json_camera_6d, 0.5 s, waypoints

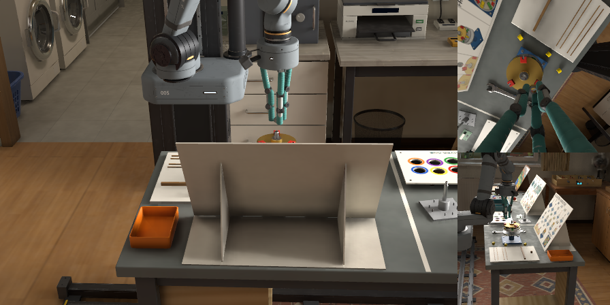R 125 -90 1581, 4 90 44, -93 -13 35, 18. Base. Camera 1593, -4 -89 -45
{"arm": {"position": [0.125, -0.090, 1.581], "rotation": [-0.367, 0.425, -0.827, -0.929, -0.129, 0.346], "gripper": 0.018}, "base": [0.000, 0.000, 0.000]}

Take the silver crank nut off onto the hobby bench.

{"arm": {"position": [0.142, -0.088, 1.662], "rotation": [-0.746, 0.320, -0.585, -0.665, -0.312, 0.678], "gripper": 0.014}, "base": [0.000, 0.000, 0.000]}
